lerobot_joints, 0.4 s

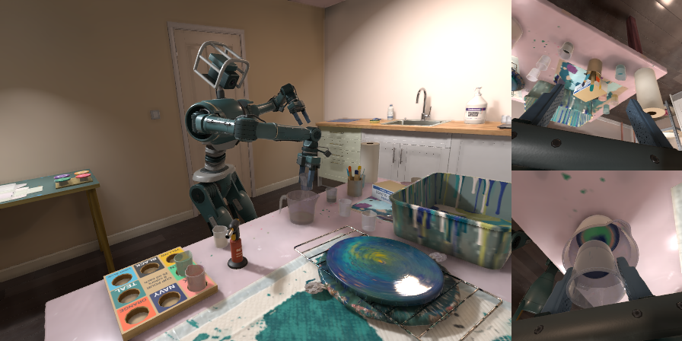R joints 87 29 -98 81 -90 90 7, 499 -167 171, -13 -12 -98, 71 -70 0, 55. L joints 109 73 -83 131 89 -84 46, 408 246 389, 49 -13 -86, 26 97 0, 87. Torso joints 421. Base. Camera 742 -1253 539, -39 88 -26, 92 38 -7
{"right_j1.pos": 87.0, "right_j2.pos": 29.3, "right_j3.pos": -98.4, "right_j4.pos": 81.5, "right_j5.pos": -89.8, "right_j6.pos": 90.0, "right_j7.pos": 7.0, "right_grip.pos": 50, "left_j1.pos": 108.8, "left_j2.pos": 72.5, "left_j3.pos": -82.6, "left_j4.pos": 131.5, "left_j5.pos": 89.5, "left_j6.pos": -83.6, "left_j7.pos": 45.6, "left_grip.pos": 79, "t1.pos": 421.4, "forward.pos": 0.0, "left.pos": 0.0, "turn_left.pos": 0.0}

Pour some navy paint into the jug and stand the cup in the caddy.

{"right_j1.pos": 89.5, "right_j2.pos": 36.5, "right_j3.pos": -98.6, "right_j4.pos": 91.4, "right_j5.pos": -91.5, "right_j6.pos": 91.0, "right_j7.pos": -5.6, "right_grip.pos": 44, "left_j1.pos": 108.8, "left_j2.pos": 72.5, "left_j3.pos": -82.6, "left_j4.pos": 131.5, "left_j5.pos": 89.5, "left_j6.pos": -83.6, "left_j7.pos": 45.7, "left_grip.pos": 79, "t1.pos": 421.4, "forward.pos": 0.1, "left.pos": 0.1, "turn_left.pos": 0.0}
